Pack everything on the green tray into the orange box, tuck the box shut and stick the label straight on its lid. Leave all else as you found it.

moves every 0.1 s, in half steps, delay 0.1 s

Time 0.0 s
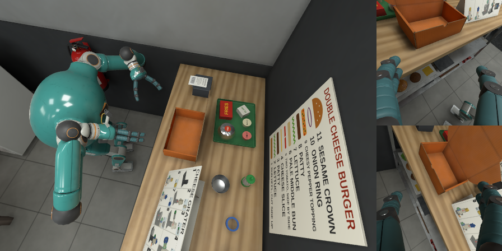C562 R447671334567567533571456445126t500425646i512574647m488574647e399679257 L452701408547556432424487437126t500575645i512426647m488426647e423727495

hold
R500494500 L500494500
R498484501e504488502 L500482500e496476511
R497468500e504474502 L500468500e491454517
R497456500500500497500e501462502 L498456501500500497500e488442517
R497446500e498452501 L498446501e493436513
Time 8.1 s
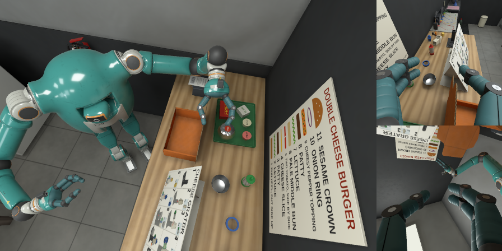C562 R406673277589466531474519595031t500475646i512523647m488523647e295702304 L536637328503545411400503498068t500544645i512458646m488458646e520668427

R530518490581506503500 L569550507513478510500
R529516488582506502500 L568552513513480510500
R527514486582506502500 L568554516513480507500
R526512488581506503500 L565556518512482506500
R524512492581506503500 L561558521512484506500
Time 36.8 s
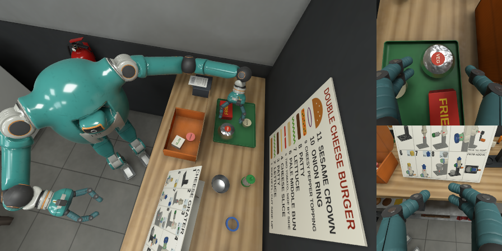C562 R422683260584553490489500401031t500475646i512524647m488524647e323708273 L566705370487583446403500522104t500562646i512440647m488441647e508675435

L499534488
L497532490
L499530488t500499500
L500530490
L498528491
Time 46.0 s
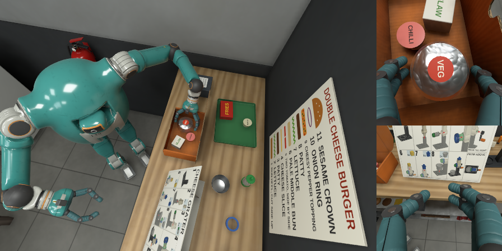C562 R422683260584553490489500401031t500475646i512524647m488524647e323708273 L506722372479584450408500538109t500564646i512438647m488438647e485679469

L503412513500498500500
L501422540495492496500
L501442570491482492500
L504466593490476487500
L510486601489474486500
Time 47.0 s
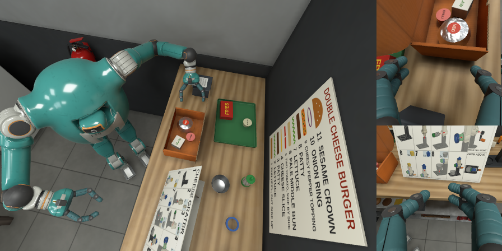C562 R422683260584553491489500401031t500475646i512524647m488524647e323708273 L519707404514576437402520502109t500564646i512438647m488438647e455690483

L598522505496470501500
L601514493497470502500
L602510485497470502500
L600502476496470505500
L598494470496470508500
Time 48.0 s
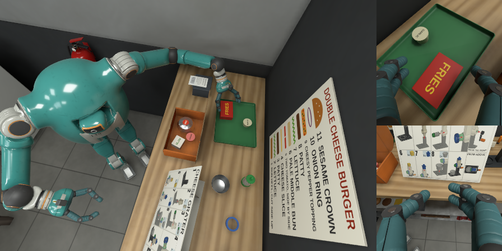C562 R422683260584553490489500401031t500475646i512524647m488524647e323708273 L572708394538575446414507449109t500564646i512438647m488438647e490683461

L578476457496472508500
L558480468498478507500
L538486478498486504500
L519494488
L505498496500498500500
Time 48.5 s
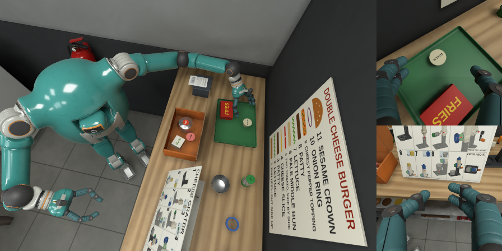C562 R422683260584553490489500401031t500475646i512524647m488524647e323707273 L588703386543577452425500433109t500564646i512438647m488438647e500678450

hold
hold
L504508495500498500500t500495500i500504500m500503500
L507520492500494500500t500487500i500511500m500511500
L509528488500492500500i500511500m500511500
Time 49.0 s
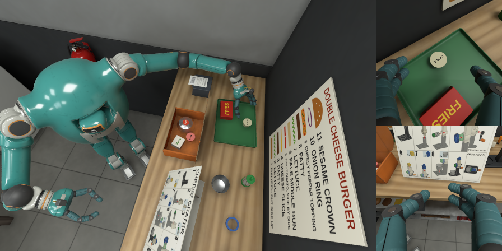C562 R422683260584553490489500401031t500475646i512524647m488524647e323708273 L589704384544577453427500432105t500562646i512440647m488439647e501678449

L509534485500490500500t500491500i500511500m500511500
L511536484500490500500t500495500i500511500m500511500
L512538483500490500500i500505500m500510500
L512536483500490500500t500495500i500505500m500504500
L510534487502492499500t500493500i500504500m500503500
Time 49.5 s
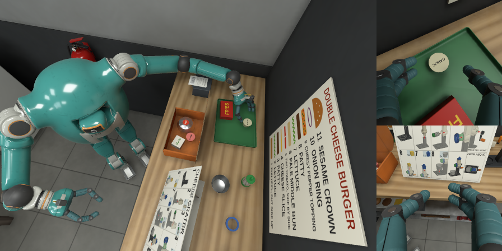C562 R422683260584553490489500401031t500475646i512524647m488524647e323708273 L592713381547577457433499426078t500550646i512454647m488456647e502683444

L510530490t500501500m500503500
L510530490500498500500t500501500i500502500m500502500
L509526493t500497500
L507524492500498500500t500497500i500503500m500502500
L507524492t500492499i500506499m500506499
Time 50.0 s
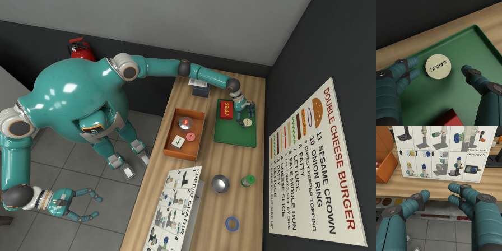C562 R422683260584553490489500401031t500475646i512524647m488524647e323708273 L595721378549577459436500423071t500546646i512458647m488458647e502686440

L507520492t500499500i500501500m500501500
L506520495t500499500i500498500m500498500
L506514495
L503508498
hold
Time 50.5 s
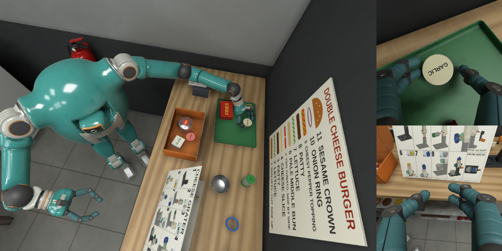C562 R422683260584553490489500401031t500475646i512524647m488524647e323708273 L596726376549577459436500423067t500543646i512459647m488459647e503688437

hold
hold
Lt500495500i500505500m500505500
hold
Lt500495500i500505500m500505500
Lt500495500i500505500m500505500
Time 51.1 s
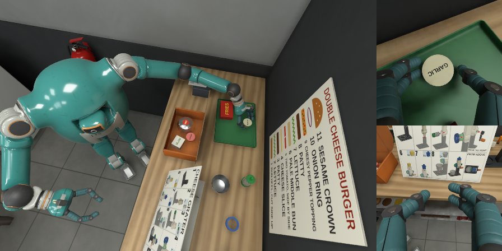C562 R422683260584553490489500401031t500475646i512524647m488524647e323708273 L596726376549577459436500423059t500539646i512462647m488462647e503688437

Lt500495500i500505500m500505500
Lt500495500i500505500m500505500
Lt500495500i500505500m500505500
Lt500495500i500505500m500505500
Lt500495500i500505500m500505500
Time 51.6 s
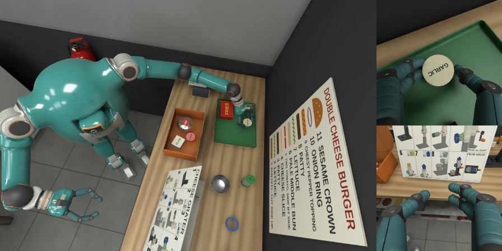C562 R422683260584553490489500401031t500475646i512524647m488524647e323708273 L596726376549577459436500423046t500532646i512469647m488468647e503688437

Lt500495500i500505500m500505500
Lt500500499i500500499m500506500
Lt500497499i500502499m500502499
Lt500493498i500505499m500504499
Lt500489498i500507499m500505499
L502490499i500507499m500506499
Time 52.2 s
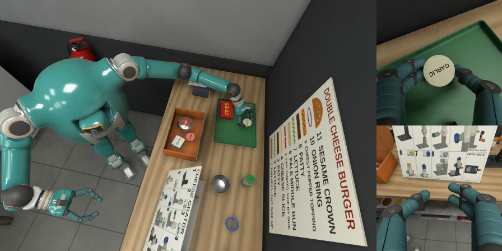C562 R422683260584553490489500401031t500475646i512524647m488524647e323708273 L596726376549577459436500423042t500530645i512470646m488471647e503688437

L502470499i500507499
L493446508499504498500i500508499m500507498
L478430524500508500500
L464426538501514502500
L452426549501520502500
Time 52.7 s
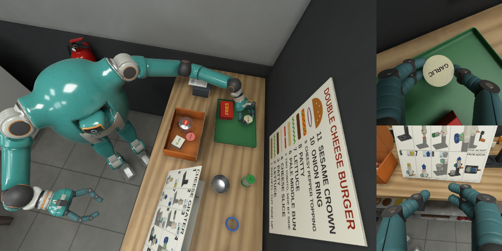C562 R422683260584553491489500401031t500475646i512524647m488524647e323708273 L593714379548577457433500426041t500529645i512471647m488471646e502682444

L444430556498524501500
L443432557498524501500
L438438558501524502500
L430448557501524502500
L420462554501522502500
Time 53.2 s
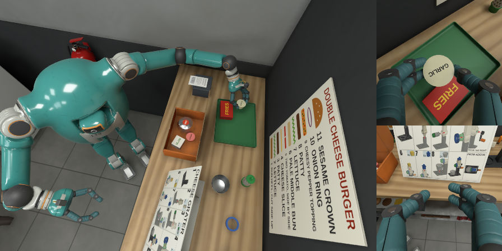C562 R422683260584553491489500401031t500475646i512524647m488524647e323708273 L579698393539577449420500440041t500529645i512471647m488472646e495677458

L415476553501522502500
L409490550500520503500
L407504544500518503500
L404516536501516502500
L402524530501516502500
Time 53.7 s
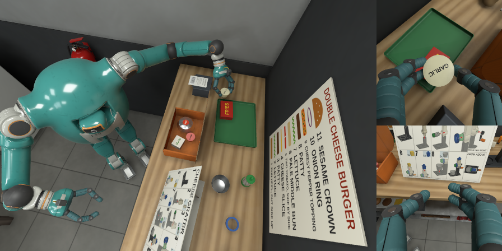C562 R422683260584553491489500401031t500475646i512524647m488524647e323708273 L556692406528578444410500456041t500529645i512471647m488472646e481681471

L401528519500514503500
L401528503501512502500
L404526481501510502500
L415522455501506502500
L427516432
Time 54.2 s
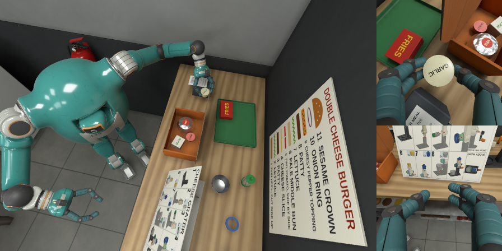C562 R422683260584553491489500401031t500475646i512524647m488524647e323708273 L529699408521579442406501467041t500529645i512471647m488472646e464691478

L444510417
L456508407501500502500
L463506403
L467504399
L472502398501502502500
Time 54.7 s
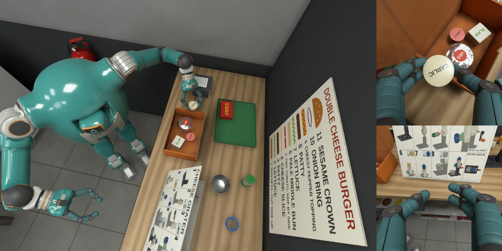C562 R422683260584553490489500401031t500475646i512524647m488524647e323708273 L514702386520580443405500467041t500529645i512471647m488472646e468692475

L475502396
L478502396500502500500
L478502396500504500500
L479502395500504500500e580480413
L482502398500504500500e569490406
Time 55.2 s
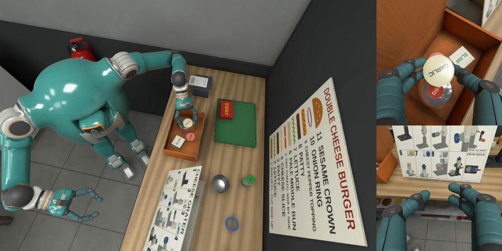C562 R422683260584553490489500401031t500475646i512524647m488524647e323707273 L507703358518580443405500469041t500529645i512471647m488472646e490686460

L483502402500504500500
L486502417
L488502439500502500500
L493502465
L496500485
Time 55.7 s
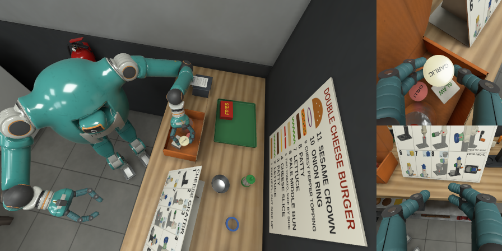C562 R422683260584553490489500401031t500475646i512524647m488524647e323707273 L502704334517581444404500472040t500529645i512471647m488472646e505685435

hold
hold
hold
L506520501497498500500
L511540501497496500500
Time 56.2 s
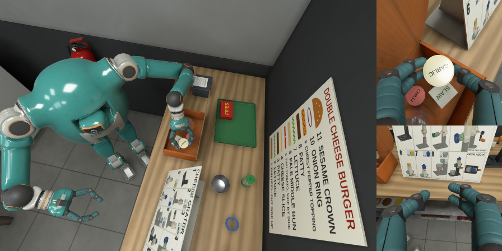C562 R422683260584553490489500401031t500475646i512524647m488524647e323707274 L502705333517580443404500471040t500529645i512471647m488472646e504686435

L513554500497494500500
L512556499496492498500
L510558500
L506556501499496498500
L501548502
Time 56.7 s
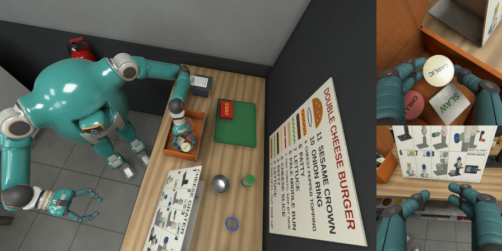C562 R422683260584553491489500401031t500475646i512524647m488524647e323708274 L505720333521579442406500467040t500529645i512471647m488472646e498695439

L498542501
L500530500
L500518500
L500510500
hold
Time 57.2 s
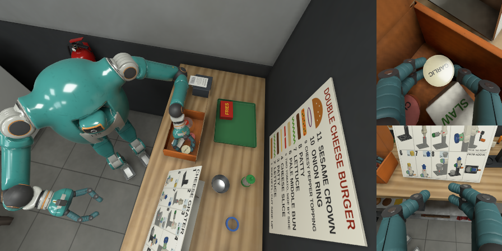C562 R422683260584553490489500401031t500475646i512524647m488524647e323707273 L505727333521579442406500466040t500529645i512471647m488472646e495698440

hold
Lt500494499i500505499m500505500
Lt500498500i500502500m500502500
Lt500501500i500499500m500499500
Lt500502500i500498500m500498500
Lt500503500i500496500m500496500
L500500500t500504500i500496500m500495500
Lt500508500i500493500m500490501
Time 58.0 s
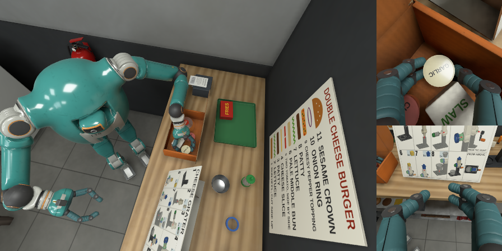C562 R422683260584553490489500401031t500475646i512524647m488524647e323708274 L505727333521579442406501466046t500532646i512468647m488470646e495698440

Lt500506500m500489501
Lm500490500
Lm500492500
hold
hold
